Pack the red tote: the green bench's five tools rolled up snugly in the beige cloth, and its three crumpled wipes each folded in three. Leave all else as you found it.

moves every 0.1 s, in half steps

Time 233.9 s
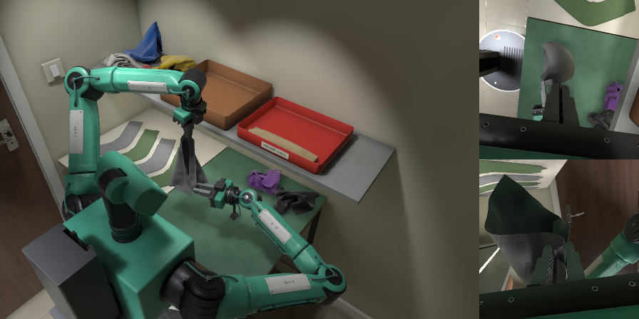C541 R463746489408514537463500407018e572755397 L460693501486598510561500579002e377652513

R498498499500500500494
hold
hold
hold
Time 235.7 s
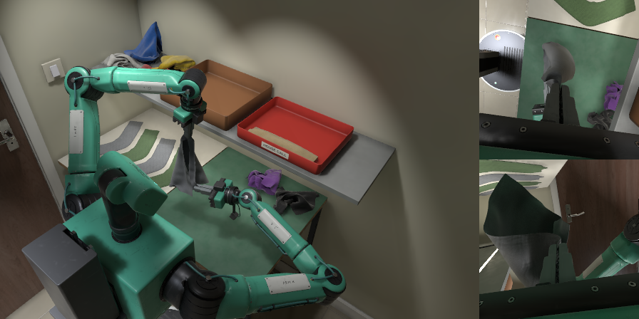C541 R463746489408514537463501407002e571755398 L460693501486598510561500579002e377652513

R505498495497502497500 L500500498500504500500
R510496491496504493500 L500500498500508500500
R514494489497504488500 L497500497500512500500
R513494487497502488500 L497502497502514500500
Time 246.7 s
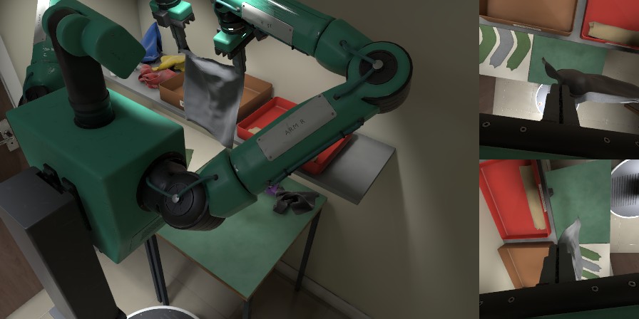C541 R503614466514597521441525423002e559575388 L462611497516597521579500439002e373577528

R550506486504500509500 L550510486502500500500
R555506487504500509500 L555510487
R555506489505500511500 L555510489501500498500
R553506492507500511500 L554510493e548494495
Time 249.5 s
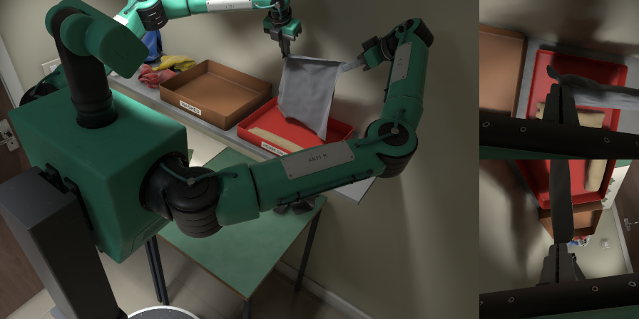C541 R583629507445567550435504424002e575617395 L541632538525592531579499439002e434592520

R521516530503498505500 L516518533504500499500
R518514525501498506500 L513518528
R509506512 L504510518
hold
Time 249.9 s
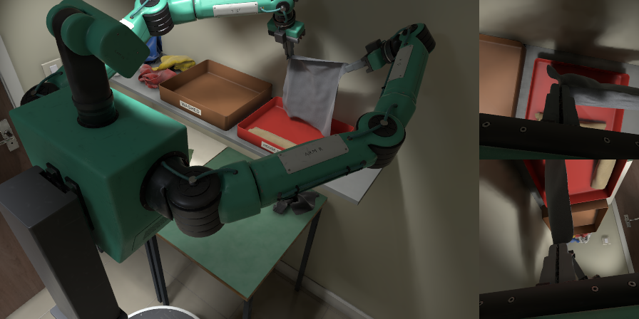C541 R586633512442564550436503423002e573619403 L545636543525591532579500439002e437596519

hold
R496492493
hold
hold
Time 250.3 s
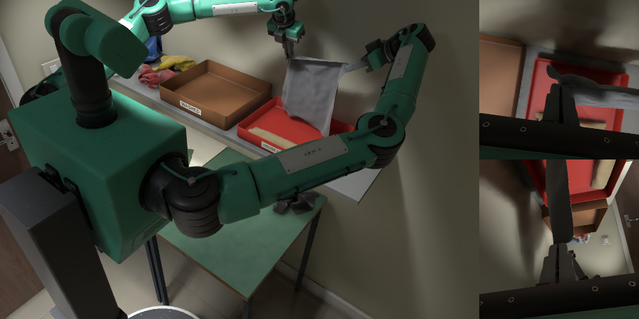C541 R586632511442564551436503423002e573619404 L545635542525591532579500439002e437596519

hold
hold
hold
hold
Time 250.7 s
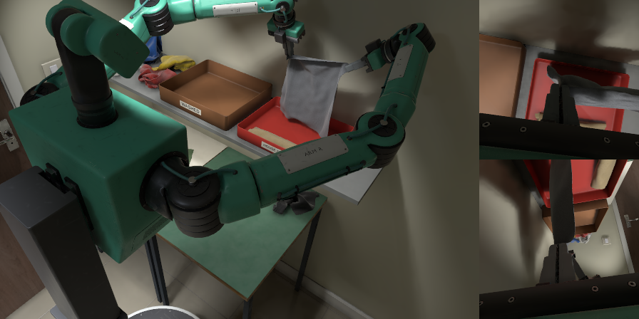C541 R586632512442564550436503423002e573619404 L545635543525591532579500439002e437596519

hold
hold
hold
hold
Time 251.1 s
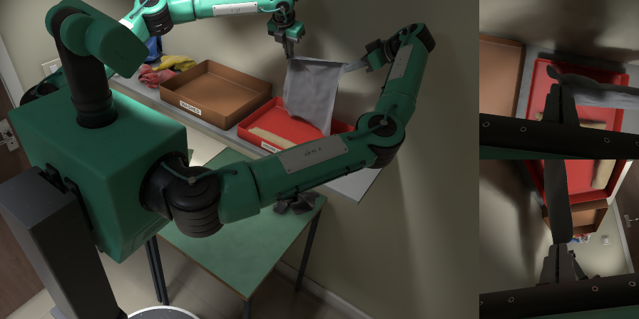C541 R586632512442564550436503423002e573619404 L545635543525591532579500439002e437596519

hold
hold
hold
hold
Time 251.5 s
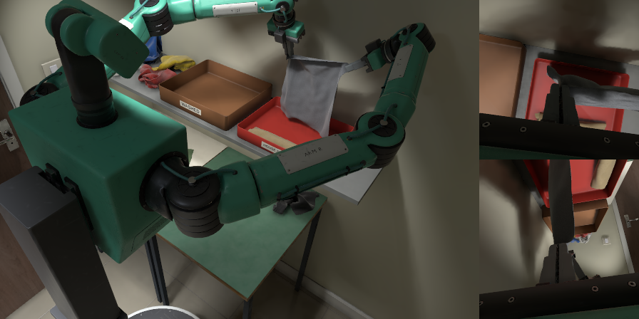C541 R586632512442564550436503423002e573619404 L545635543525591532579500439002e437596519

hold
hold
hold
hold
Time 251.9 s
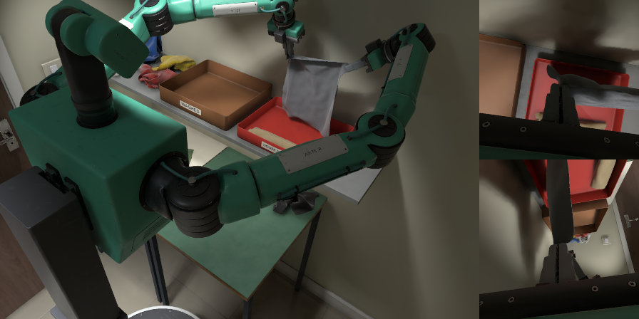C541 R586632512442564550436503423002e573619404 L545635543525591532579500439002e437596519

hold
hold
hold
hold
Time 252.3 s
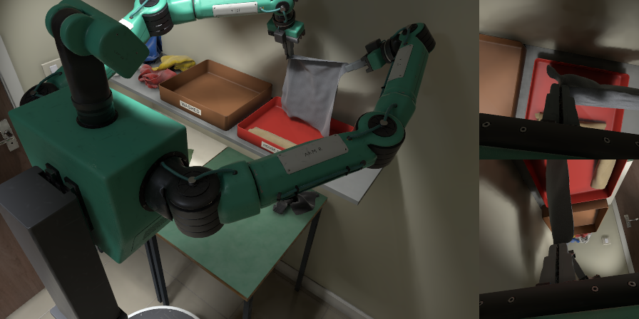C541 R586632512442564550436503423002e573619404 L545635543525591532579500439002e437596519

hold
hold
hold
hold
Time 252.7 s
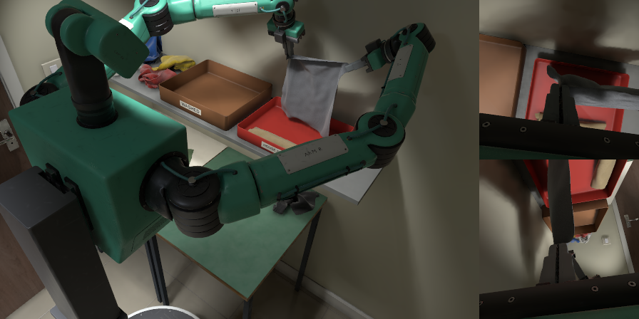C541 R586632512442564550436503423002e573619404 L545635543525591532579500439002e437596519

hold
hold
hold
hold
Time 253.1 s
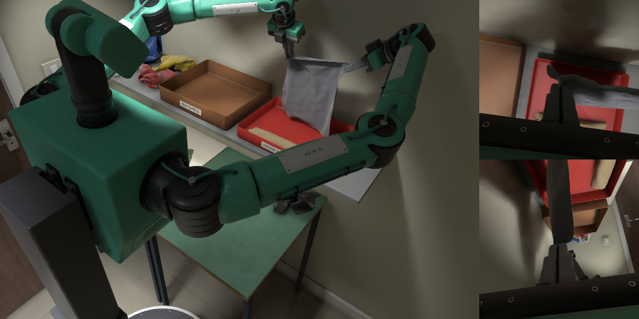C541 R586632512442564550436503423002e573619404 L545635543525591532579500439002e437596519

hold
hold
R505496505503506493500 L501502512
R512498518503512487500 L507506523502500500500
R515502521504514483500 L510512524
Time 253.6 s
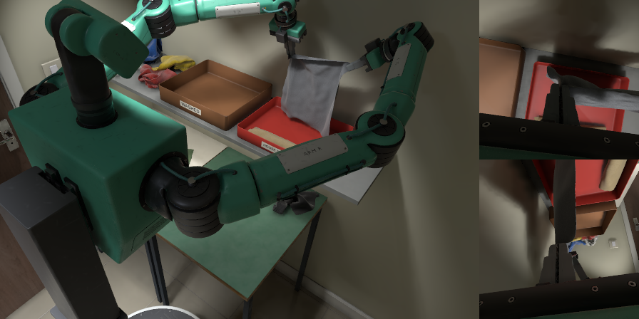C541 R588633515449567554433508426002e573618404 L547636545526591533579500439002e439597518

R513504520503516479500 L510514524
R511504514503518479500 L507514519502500500500
R508506508505516478500 L503516512
R502510501504512483500 L497520507
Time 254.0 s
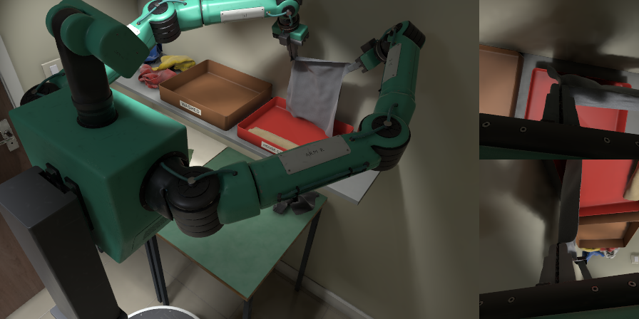C541 R591636518466571561427521435002e574617400 L550640549526591533579500439002e443600516

R497516495499508488500 L492524500
R491522488 L486528493
R485528481496500499500 L480530486499500502500
R482528477497498503500 L477532481495500503500
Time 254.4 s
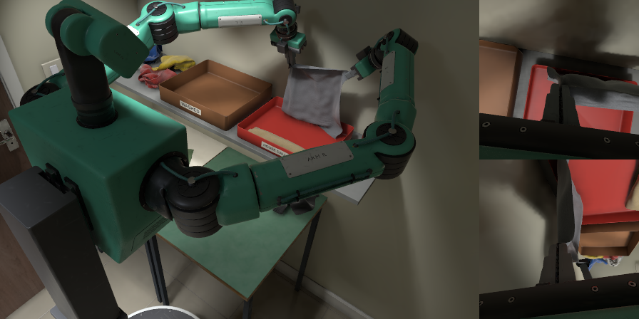C541 R589642516469573560427522435002e575619395 L548647547525591532579500439002e441602519

R482526475497496503500 L477530479493500506500
R482526475495494503500e502510491 L477530479493500506500
R482526475e504508491 L477530479493500506500
R482524475497496503500e504508491 L477530479491500506500
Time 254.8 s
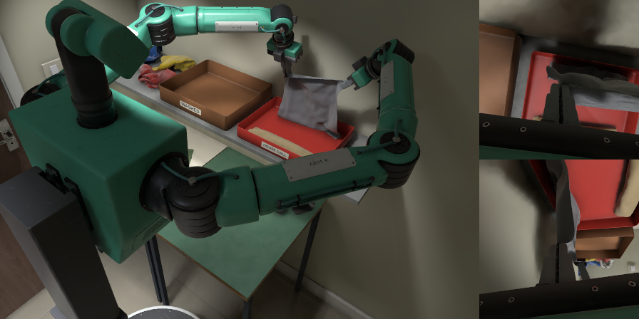C541 R586648511465574557429519432002e577621391 L545654542522594527579499439002e439605521

R482524475495496503500e504512491 L477528479492500508500e502508500
R480522476494496501500 L477526479494500508500e502508501
R482522475496496501500 L477524479493500506500
R482520475497496503500 L475524481493500506500
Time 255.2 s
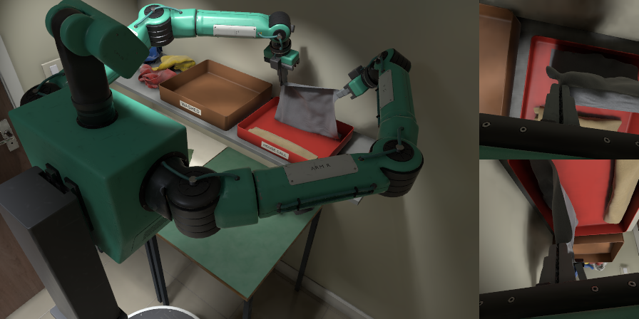C541 R583654507462575554431515430002e578623387 L541660538518596522579499439002e437606523

R480518478497496503500 L477522481493500506500
R483516479497498503500 L477520481495500505500
R485514479497498503500 L477518483495500505500
R485512479496498501500 L480514484495500505500
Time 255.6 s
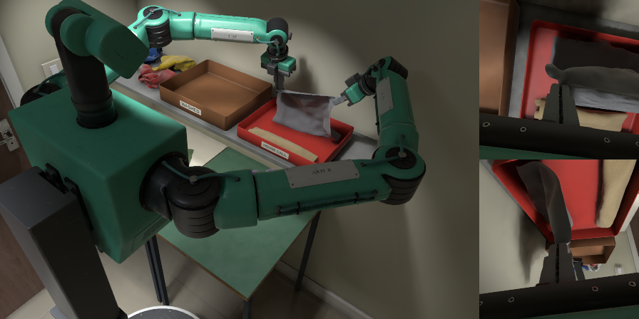C541 R580658503459575551432512428002e579625384 L538664534515597518579499439002e436608525

R486508483496498501500 L482512486
R491504488 L486508491499500502500
hold
hold
hold
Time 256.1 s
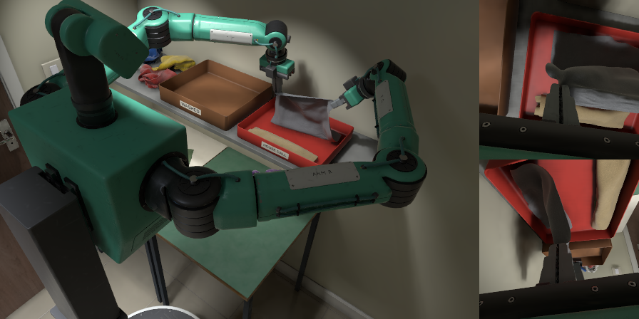C541 R578660502458576550432511427002e579626383 L537666532514598517579499439002e435609525

hold
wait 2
R498506492496500493500 L496504501
R498516492494502485500 L501510504502500500500
R499518494494504483500 L504512507504500499500
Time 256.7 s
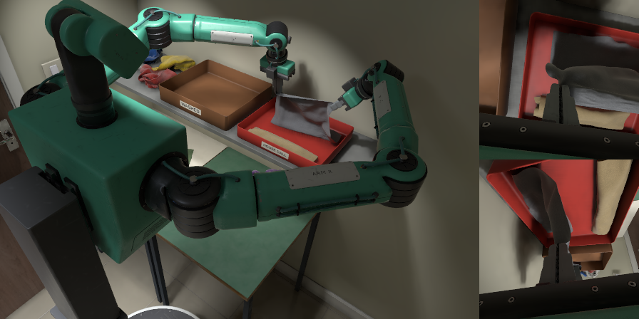C541 R579662501462579549433513427002e579626382 L538667533514598517579500439002e436609525

R501516498496506482500 L507510511505500497500
R508514506496506482500 L510508516505500495500
R512512518498506484500 L509508522507500494500
R517512527498506484500 L510510526507500494500
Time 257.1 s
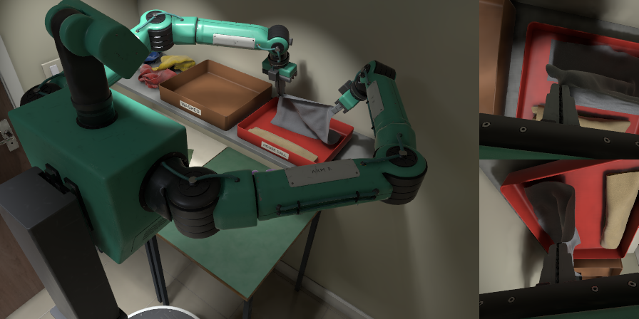C541 R581666503474584548432519429002e578624384 L541669536517596521579500439002e437611524

R520512532498506482500 L512512526507500494500
R522514532500504482500 L514514523505500497500
R521516528500504482500 L513516522505500497500
R520516524500506482500e492492535 L511516520
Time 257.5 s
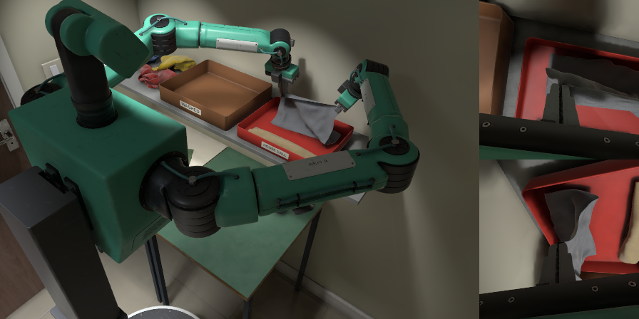C541 R586670510487587548433527431002e577623390 L544673542519595525579500439002e440614523

R516516523500504484500 L511516520503500497500
R514518523500504484500 L508518519503500497500
R514522523500504484500 L508518517503500497500
R513522520500504484500 L510518516503500497500
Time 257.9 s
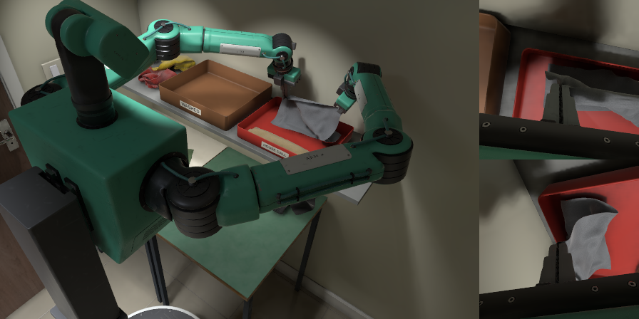C541 R590675515499588548434536433002e576622396 L548677546521594527580500439002e442617522

R512520518499502486500 L508516517503500497500
R510518516499502488500 L508516515
R510516514501502487500 L505514513504502499500
R507516513501502487500 L504514509504502499500
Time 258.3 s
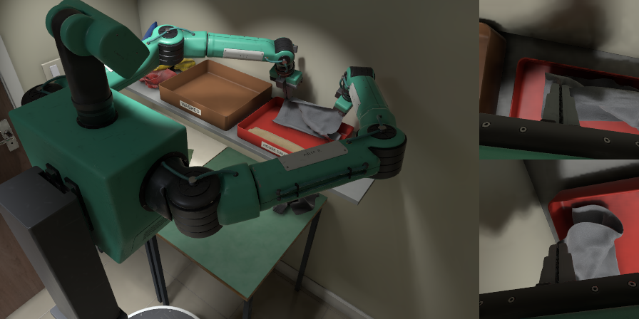C541 R594680519508588548437542434002e575623400 L550681550522593529579500439002e445621521

R505512511500502490500 L502510508501500498500
R501506506 L499506504
R498500500500502498500
hold
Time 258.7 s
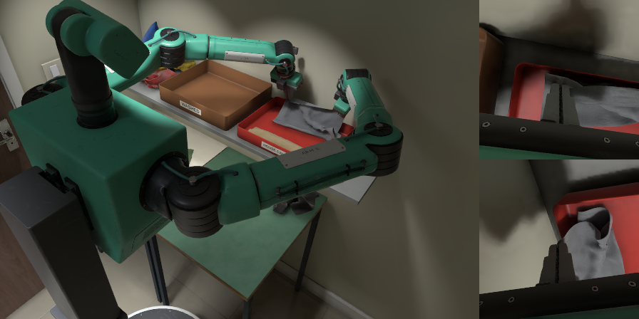C541 R595682521513587547438544435002e574623402 L551683551523593530579500439002e446622520

hold
hold
hold
hold
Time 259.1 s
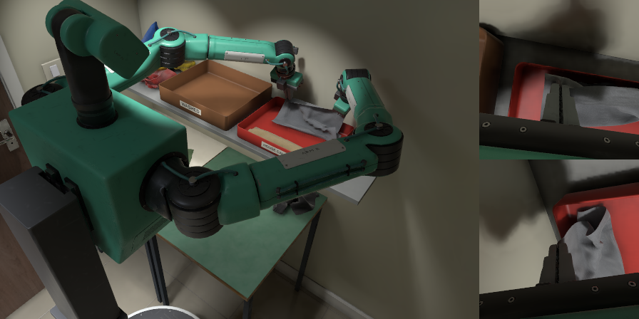C541 R595682521513587547438544435002e574623402 L551683551523593530579500439002e446622520

R494498499
L494496499
R496496499
hold
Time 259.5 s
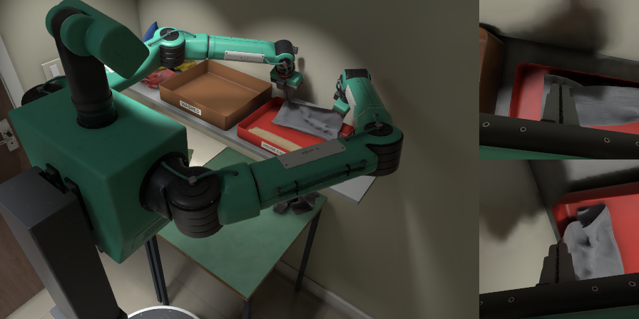C541 R595682521513587547438544435002e574623402 L551683551523593530579500439002e446622520

hold
hold
R493486496498500499500 L493490496
R489474490494498499500 L490478492499500502500
R487464487492498500500 L487470489
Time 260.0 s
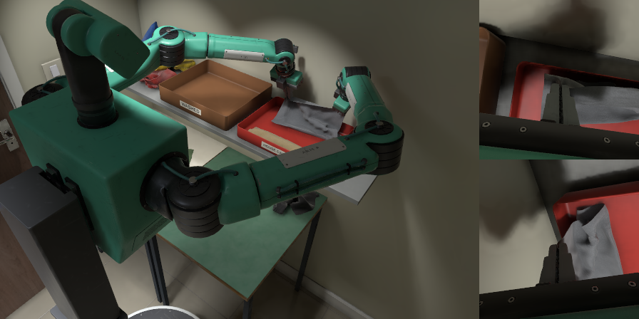C541 R594679520513588545439543434002e574621402 L551681551523593529579500439002e445621520

R484460485490498500500 L487466487497500503500
R484458485488498501500 L485464487497500503500
R485454487488500501500 L487462487497500503500
R484454485488500501500 L487460487497500503500
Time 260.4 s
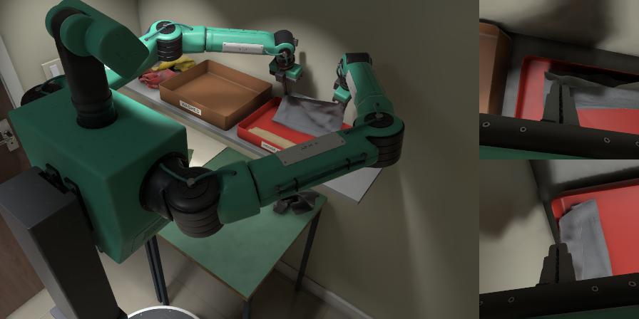C541 R592671517512592538439537430002e573616403 L549674548521594527579500439002e444617521

R486450485488498501500 L486458485497500503500
R486450485488498501500 L486458485497500503500
R484448485490498500500e486468520 L484458485497500503500
R485450487490498500500e485472516 L485458489496500501500
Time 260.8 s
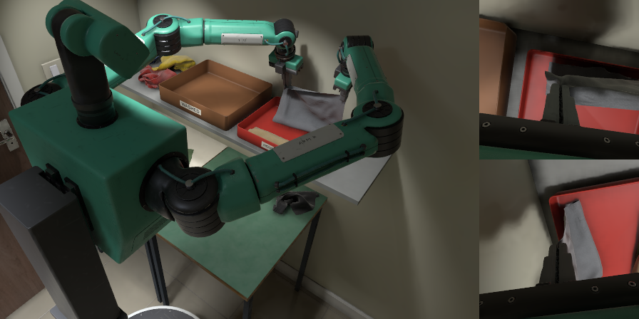C541 R590660514511595530440530426002e571610404 L547665545519595525579500439002e443612521

R487452489492500500500 L487460489
R488456491494500499500 L488464491499500502500
R489460490494500499500 L489466490499500502500
R489464490494500499500 L491470490
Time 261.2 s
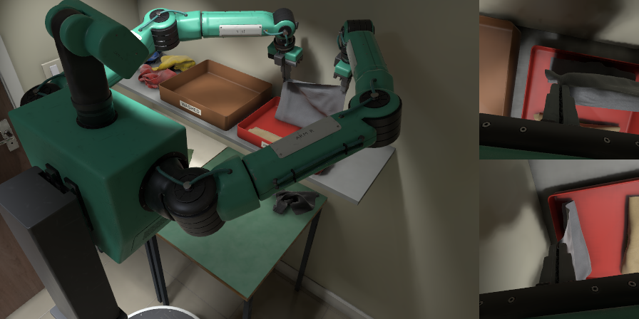C541 R588651512511596525440526425002e569605405 L545657543517596523579500439002e442608520

R490468492 L490474492498500500500
R493480496498500500500 L491484496
R496492499498500500500
hold
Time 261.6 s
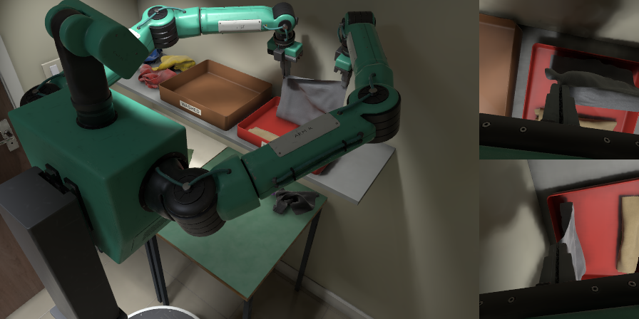C541 R587646511510597523440524424002e568603406 L544654542517596522579500439002e441606520

hold
L496498499
hold
R493496497
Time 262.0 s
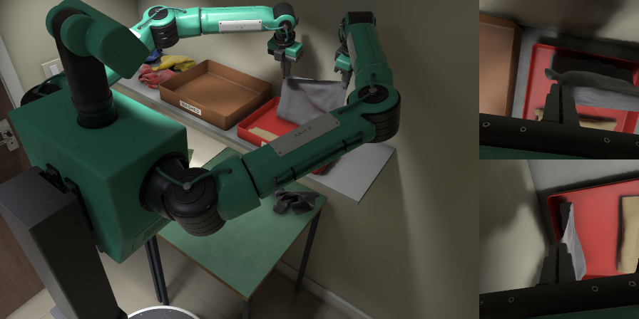C541 R587647511510597522440524424002e568603406 L544654542517596522579500439002e441606520

R493496497
hold
hold
hold
hold
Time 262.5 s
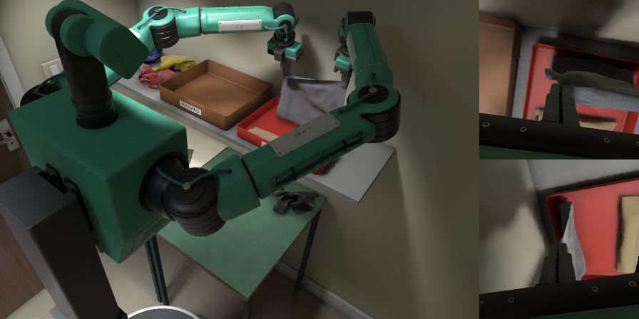C541 R587647511511597523440524424002e568603406 L544654542517596522579500439002e441606520

hold
hold
R492504494 L493502496
R489512486501500498500 L489508490498500500500
R486516483 L487512487
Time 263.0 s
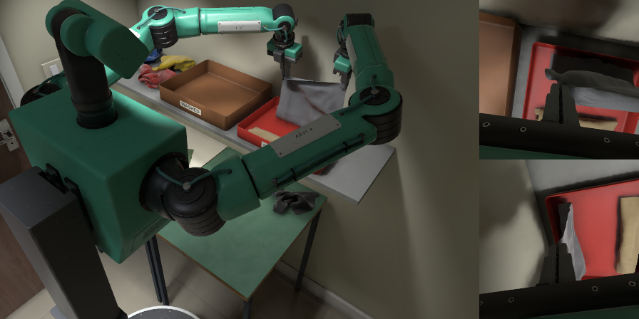C541 R586648510511597523440525424002e569603404 L544655541517596522579500439002e440606521

R484518483 L484512485499500502500
R483520481502500500500 L484512483
R481522482503500497500 L484514485497500503500
R481524480503500497500 L484516485
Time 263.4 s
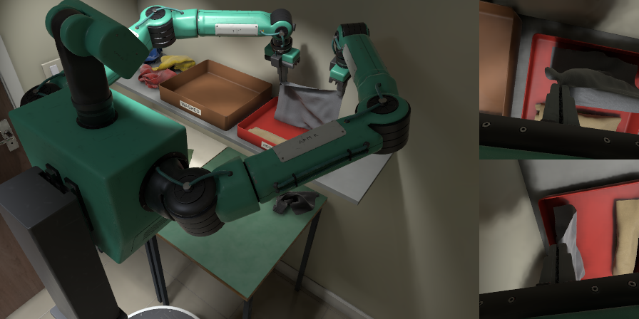C541 R583653506513596525440527425002e571605398 L541658538515597520579500439002e439607522

R481524480503500497500 L484516483
R483524479503500497500 L484516483498500500500e497504505
R483522479503500497500 L484516483497500503500e498502500
R483522481505500497500 L484514485497500503500e500508502
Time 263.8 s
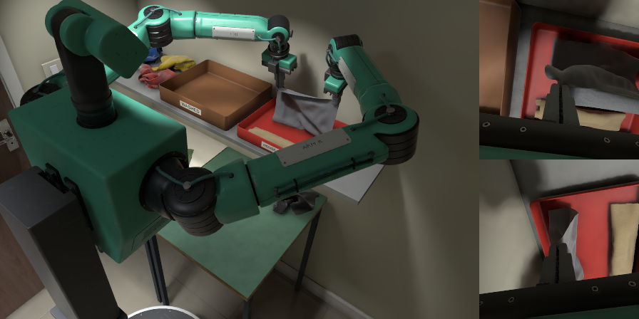C541 R580659502515595527441531425002e574607392 L538662535514597518579500439002e437607524

R484520483503500497500 L487514487
R486516485503500497500 L487512489498500500500
R487514489503500497500 L489512490
R492508494 L493506496498500500500
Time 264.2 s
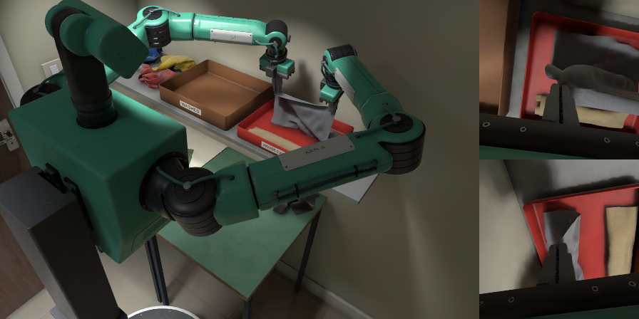C541 R578663498517594530441534426002e575608388 L537666532513598517580500439002e435608525

hold
R496498499 L496498499
hold
hold
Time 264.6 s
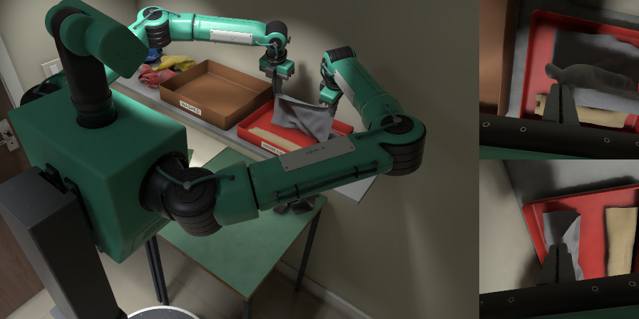C541 R578664498517594530441534427002e575609387 L537666532513598517580500439002e435609525

hold
hold
hold
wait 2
R499488504 L499498504
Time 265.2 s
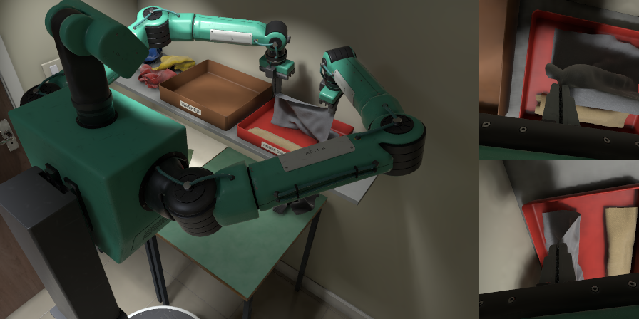C541 R578664498517594530441534427002e575609387 L536666532513598517580500439002e435609525

R502480510 L504496509502500500500
R505476513498500500500 L507496513503500497500
R507480513 L508498517
R510484514 L508500519501502498500
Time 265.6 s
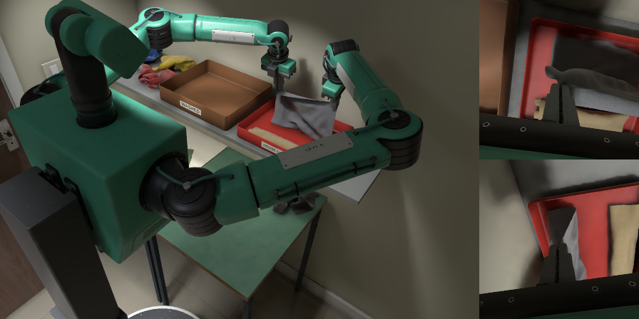C541 R580660501516594530441533426002e574607390 L539666535514597518579500439002e437609524

R510490518500500500500e492496527 L510500518503500497500
R513496522500500502500e492500529 L510502518503500497500
R518500523502500501500 L510506518503500497500
R518506525504500501500 L511508520503500497500
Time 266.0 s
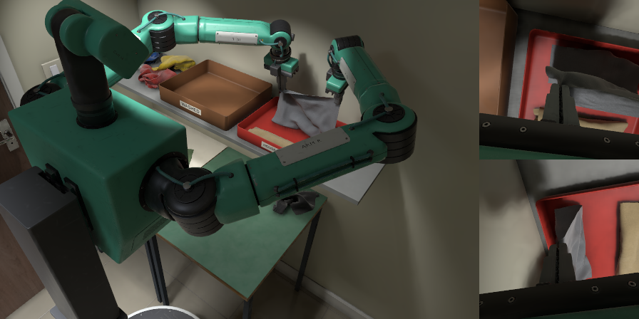C541 R583659506515594530441533426002e573607395 L542667539516597520579500439002e439611523

R518510525504500501500 L511510520503500497500
R518510525504500501500 L511512520505500497500
R518510525504500499500 L511512520
R518514525506500499500 L510512518503500497500
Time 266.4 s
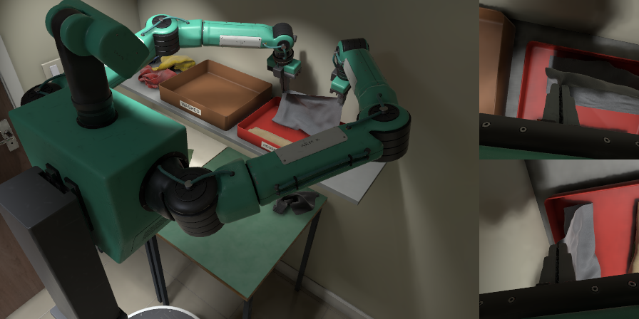C541 R588662511514593533441534427002e573610399 L546670544517596522579500439002e442613521

R518516523508502498500 L508514519503500497500
R515520521508502498500 L508518517503500497500
R513522520508500500500 L506520517503500497500
R512524516508500500500 L506520515506500499500
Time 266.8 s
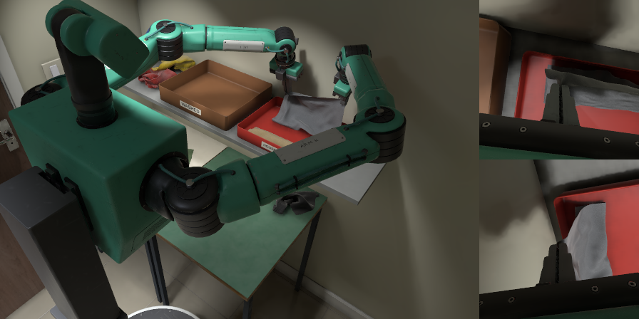C541 R592667517514591538440538430002e573614402 L549674547519595524579499439002e445617520

R511524512508502498500 L503518512
R508522508505502497500 L502518508503500497500
R506522507503502495500 L500518508
R504522507503500495500 L498518509
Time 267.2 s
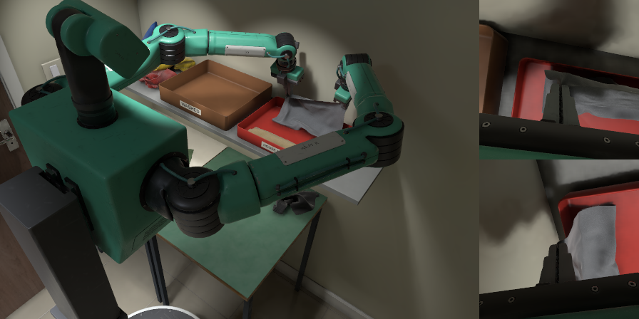C541 R594673519516590541440542432002e573618403 L550678550521594527579500439002e446620520

R503520505503500497500 L497516507
R502520501503502497500 L499516502502500500500
R502518500503502497500 L498514500
R500510498
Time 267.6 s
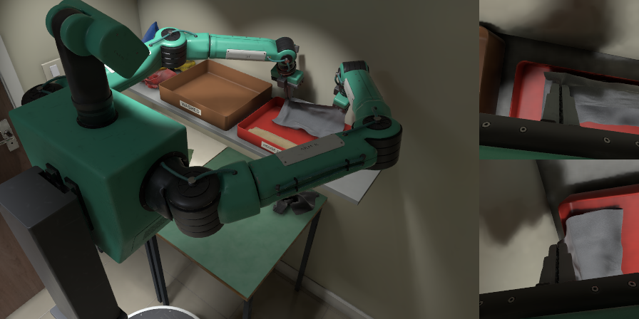C541 R595678521517588543441545433002e573620403 L551682551521594527579500439002e447622519

R498500499 L494500499
hold
hold
hold
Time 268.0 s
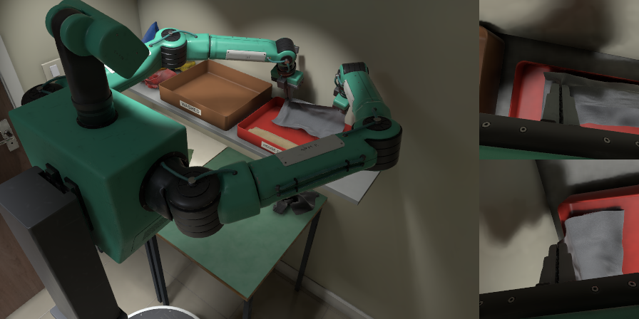C541 R595678521517588544441545433002e573620403 L551682551521594527579500439002e447622519

hold
hold
R500504502501500496500 L496504501
R501512504501500494500 L497510505
R500514502501502494500 L497510503
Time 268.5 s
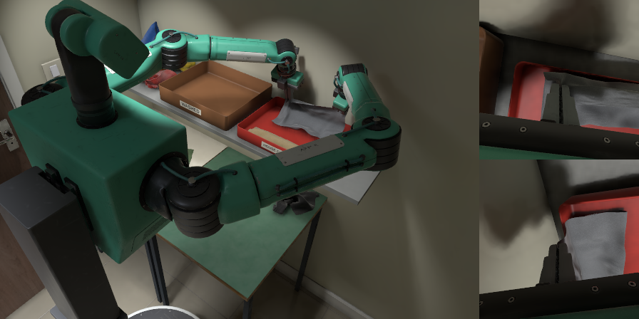C541 R596680521519588544442546433002e573621404 L552684551521594527579500439002e448623519

R500512500500502492500 L493506497
R492506492e497494507 L488502491
R483500481499500494500e501490494 L480500484
R480496474497500495500 L478500478
